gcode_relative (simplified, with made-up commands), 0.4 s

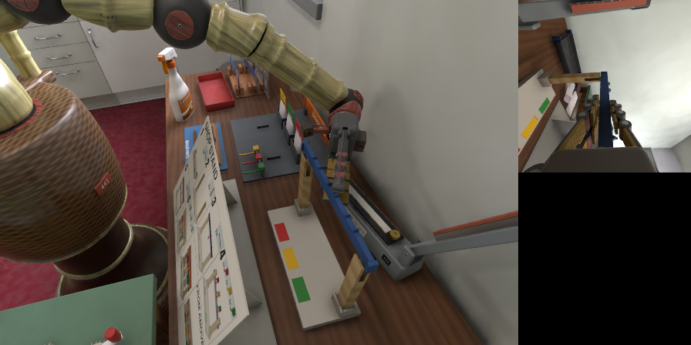R 760 -52 862, -10 -99 0, 1 0 100, 21. Base. Camera 694 -404 1253, -15 69 -71, 99 16 -5

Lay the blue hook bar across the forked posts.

G91 G1 X-0.3 Y-0.4 Z-17.7 A0.0 B0.0 C0.0 S0.1
